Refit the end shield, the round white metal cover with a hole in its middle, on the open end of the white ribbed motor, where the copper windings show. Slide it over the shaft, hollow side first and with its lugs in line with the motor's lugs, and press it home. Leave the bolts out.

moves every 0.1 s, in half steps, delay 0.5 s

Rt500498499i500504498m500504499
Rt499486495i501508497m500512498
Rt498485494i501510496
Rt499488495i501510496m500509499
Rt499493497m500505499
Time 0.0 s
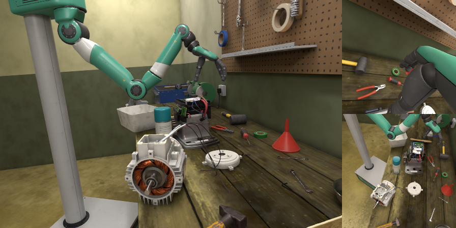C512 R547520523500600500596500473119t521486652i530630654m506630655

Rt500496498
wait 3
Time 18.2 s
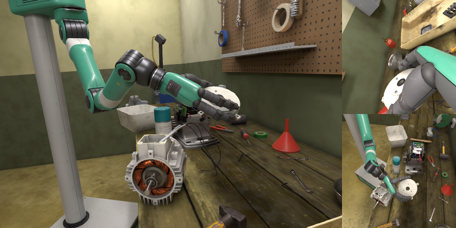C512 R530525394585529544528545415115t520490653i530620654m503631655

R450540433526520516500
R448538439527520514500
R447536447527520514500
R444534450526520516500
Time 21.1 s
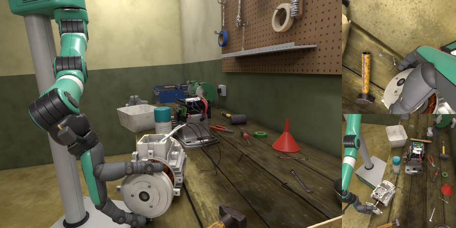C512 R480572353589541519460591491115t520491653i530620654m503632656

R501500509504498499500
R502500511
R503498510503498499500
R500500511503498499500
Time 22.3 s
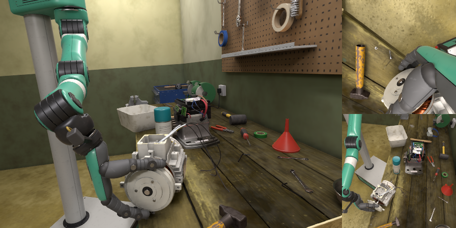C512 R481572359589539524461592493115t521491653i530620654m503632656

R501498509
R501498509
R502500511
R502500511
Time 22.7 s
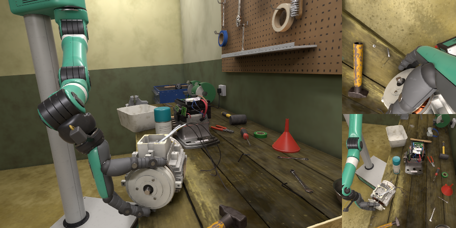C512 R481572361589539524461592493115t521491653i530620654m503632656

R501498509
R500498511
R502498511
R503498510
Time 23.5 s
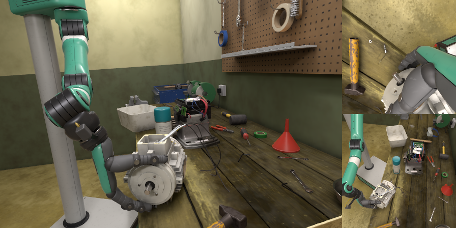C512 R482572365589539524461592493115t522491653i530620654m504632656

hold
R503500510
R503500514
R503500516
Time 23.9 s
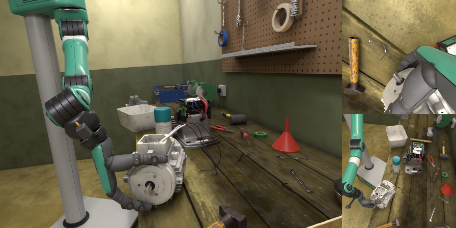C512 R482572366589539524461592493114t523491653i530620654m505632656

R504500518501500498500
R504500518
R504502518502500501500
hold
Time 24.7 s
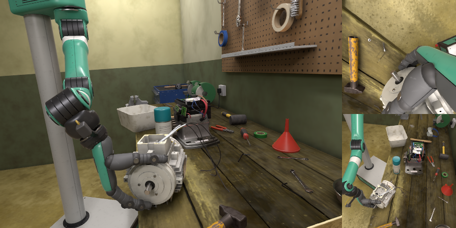C512 R482572367589539523462592492114t528492654i531620654m507633655

hold
hold
R503502514
R502502505
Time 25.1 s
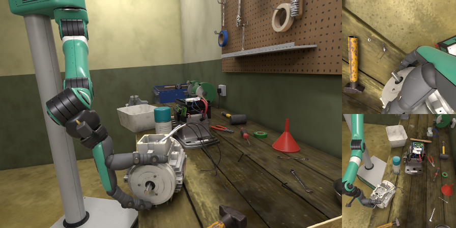C512 R482572367589539523462592492114t528493654i531620654m507633655

R501502496
R501500492
R499500491
R498500493
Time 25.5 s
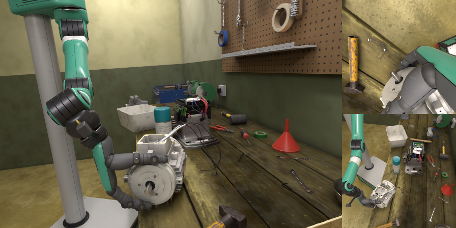C512 R482572367589539523462592492114t528493654i531620654m507633655

hold
hold
hold
hold
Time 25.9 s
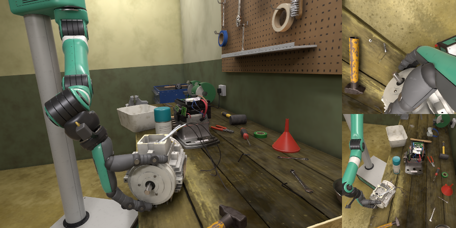C512 R482572366589539524462592492114t523492654i531620654m504633655

hold
hold
Rt496486495i499498501m500499500
Rt495479491m500499500
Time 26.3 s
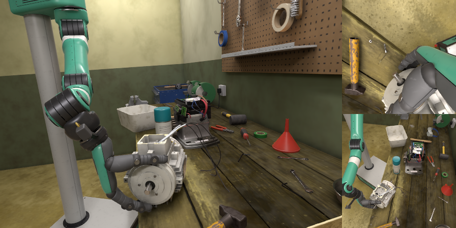C512 R482572365589539524461592493114t520491653i531620654m503632656

Rt495478491m500499500
Rt497482491i500501500m501499500
Rt499491495i500502500
Rt500496498m502497501
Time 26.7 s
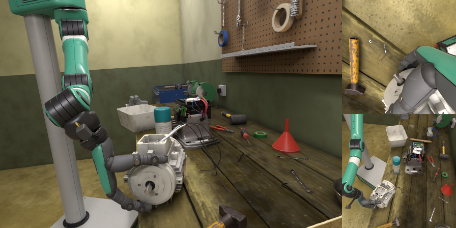C512 R482572365589539524461592493115t520491653i530620654m503632656

Rt501500500i500502500m502495501
Ri500502500m502494502
Rt500501501i500503500m502493502
Ri500503499m501493501
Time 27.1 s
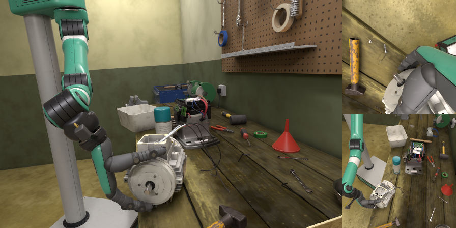C512 R482572365589539524462592493119t515470644i530619655m502633655

Rm501493501
Rm500493500
Ri500501500m500494500
Ri500500501m500495499
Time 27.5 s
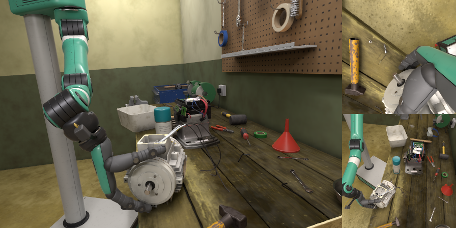C512 R482572365589539524462592493119t516469644i530623655m503633656

R501498498501500504500
R499496497501500509500i500499500m501495500
R491492495502498513500i500501500m501495502
R477486492502498513500i500504499
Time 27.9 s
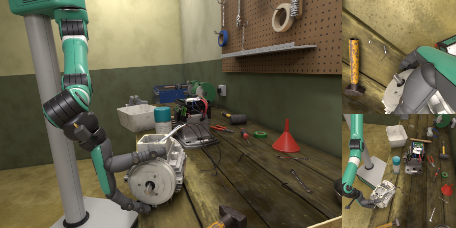C512 R482572365589539524461592493119t516472646i530625654m503632656

R458478487502500511500m501494503
R440472483501500509500i500504499
R433470480502500507500i500499500m500497501
R435472481501500504500m501504498
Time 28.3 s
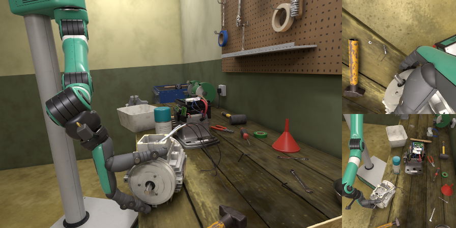C512 R482572365587542524458591494119t516471645i530623656m502632655

R442474484501498504500i500502499m501507497
R455482488i500506498m502507497
R469486491
R482492496
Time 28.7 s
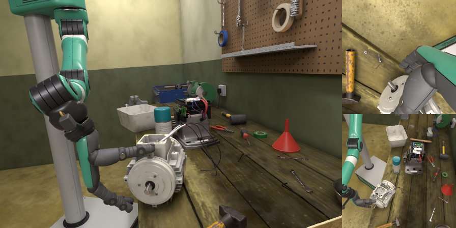C512 R471568361584548524452587494119t516471645i530628654m503627658

R492496497
hold
hold
hold
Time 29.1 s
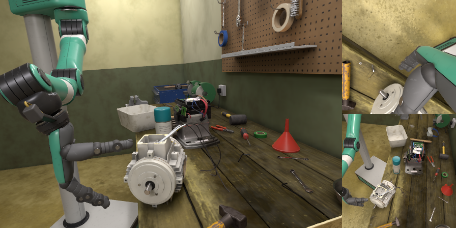C512 R459563358583550525449586495119t516471645i530625655m505633655

hold
hold
hold
hold
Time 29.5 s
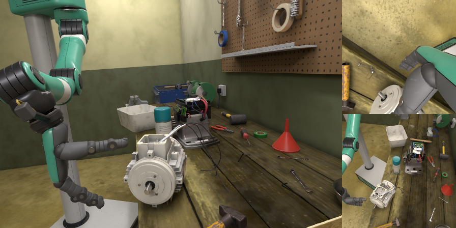C512 R458562357583550525449586495119t516471645i530626655m505634654

hold
hold
hold
hold
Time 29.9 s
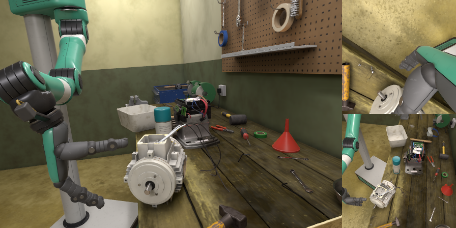C512 R458562357583550525449586495119t516470645i530626655m505634654

hold
hold
hold
hold
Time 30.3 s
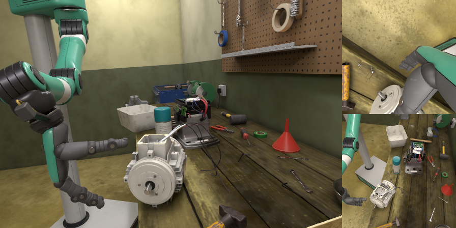C512 R458562357583550525449586495119t516470645i530626655m505634654

done
